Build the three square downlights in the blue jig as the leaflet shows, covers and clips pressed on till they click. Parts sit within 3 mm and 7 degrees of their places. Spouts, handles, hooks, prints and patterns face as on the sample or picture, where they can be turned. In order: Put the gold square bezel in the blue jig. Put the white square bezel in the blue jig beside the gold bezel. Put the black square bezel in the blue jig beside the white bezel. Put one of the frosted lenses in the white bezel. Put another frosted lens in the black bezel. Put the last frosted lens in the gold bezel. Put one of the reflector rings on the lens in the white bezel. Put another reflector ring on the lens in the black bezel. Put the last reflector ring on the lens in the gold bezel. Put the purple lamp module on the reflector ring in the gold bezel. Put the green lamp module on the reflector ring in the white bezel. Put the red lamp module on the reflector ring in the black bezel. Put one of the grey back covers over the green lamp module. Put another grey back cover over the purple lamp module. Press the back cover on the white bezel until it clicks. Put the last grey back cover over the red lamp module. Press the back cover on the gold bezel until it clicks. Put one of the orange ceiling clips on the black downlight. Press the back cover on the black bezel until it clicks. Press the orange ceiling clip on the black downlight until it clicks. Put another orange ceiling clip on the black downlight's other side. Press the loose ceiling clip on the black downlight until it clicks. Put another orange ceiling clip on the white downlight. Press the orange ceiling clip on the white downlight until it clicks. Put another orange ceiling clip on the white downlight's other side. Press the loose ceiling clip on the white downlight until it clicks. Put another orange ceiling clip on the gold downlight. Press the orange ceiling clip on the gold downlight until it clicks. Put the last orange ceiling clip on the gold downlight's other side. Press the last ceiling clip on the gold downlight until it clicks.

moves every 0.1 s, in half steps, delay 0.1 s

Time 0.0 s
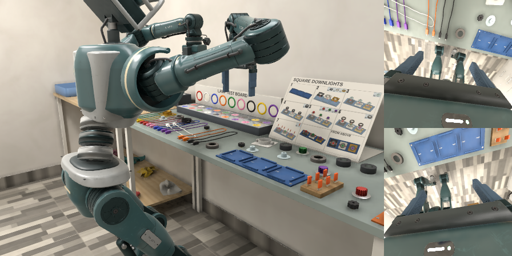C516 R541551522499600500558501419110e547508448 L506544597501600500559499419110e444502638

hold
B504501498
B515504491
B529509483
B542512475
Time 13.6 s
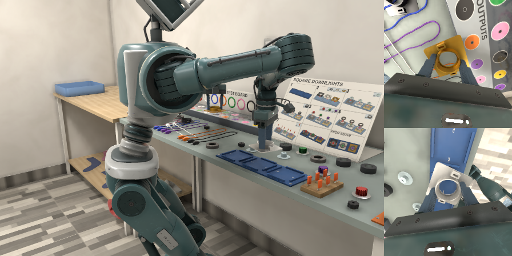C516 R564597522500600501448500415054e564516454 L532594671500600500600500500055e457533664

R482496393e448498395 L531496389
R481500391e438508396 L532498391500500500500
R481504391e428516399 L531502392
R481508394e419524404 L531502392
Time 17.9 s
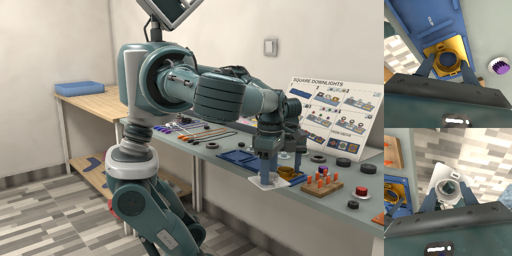C516 R554601464499600500448500414054e516531401 L579614508500600500600500502065e545544574

L500496500
L500480500
L500462503
L500456510500504500500
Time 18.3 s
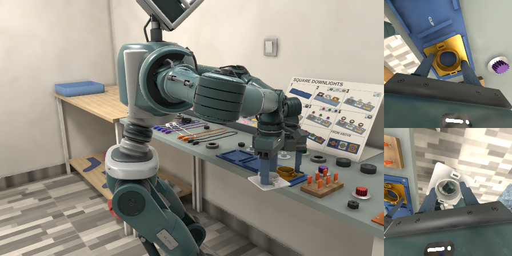C516 R554601464499600500448500414054e516531401 L579612508500600500600500502065e545543574

R501498504 L501460520500508500500
R499496524499500498500 L497468541500516500500
R498494545e550492516 L495474563500526500500
R498496558e561486525 L495478576498530501500
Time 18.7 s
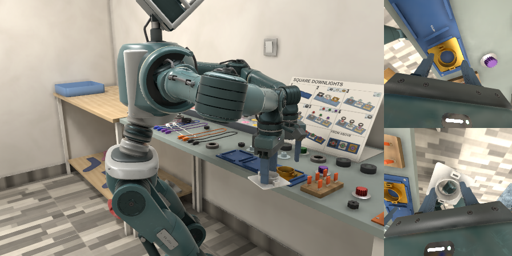C516 R554601466500600500448500415054e518530402 L579604513501600500600500495065e547538580

R499500555 L496482578500532503500
R499500534 L495488579501532502500
L495492576500530500500
L497496562500524500500
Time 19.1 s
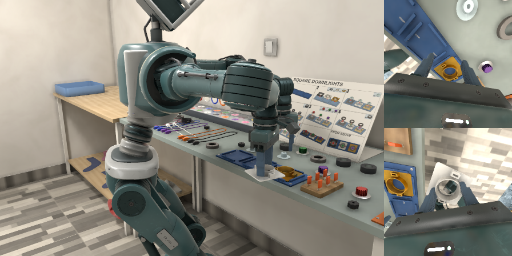C516 R553600476500600499448499414054e530527408 L577600530500600500596500472065e547535598

L497500544501518502500
L498502523501510502500
hold
R500500500
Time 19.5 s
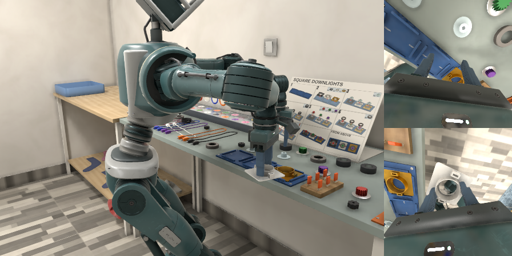C516 R553600477500600500448500414054e530527408 L577600540500600500591500459065e545534607

hold
B500500501
B502498510
B505495527
B509493545
